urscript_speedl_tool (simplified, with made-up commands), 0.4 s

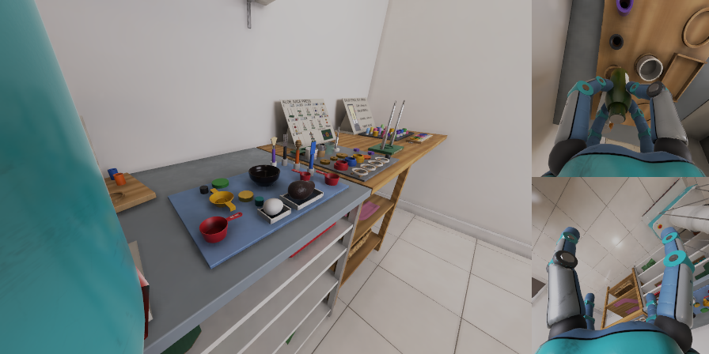R 505 -62 -174, 0 100 0, -64 0 77, 126, tips 0 -73 123, 72 0 123, 0 72 123, -72 0 123. L -621 155 422, 1 100 1, 93 -2 36, 29, tips 0 19 123, 22 0 123, 0 -23 123, -20 0 123. Base. Head 50 25. Camera 292, 0 42 91, 100 0 0

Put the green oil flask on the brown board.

right: speedl(in_tool([0.000, 0.000, 0.000, 0.00, 0.00, 0.00]), a=5)
right: rq_move(0)
right: set_thumb([0.000, 0.000, 0.000])
right: set_index([0.000, 0.000, 0.000])
right: set_middle([0.000, 0.000, 0.000])
right: set_ring([0.000, 0.000, 0.000])
left: speedl(in_tool([0.009, -0.042, 0.007, 0.01, 0.00, 0.00]), a=5)
left: rq_move(226)
left: set_thumb([0.000, 0.000, 0.000])
left: set_index([0.000, 0.000, 0.002])
left: set_middle([0.000, 0.000, 0.002])
left: set_ring([0.000, 0.000, 0.003])
set_base([0.000, 0.000, 0.000])
set_head([0.00, 0.00])
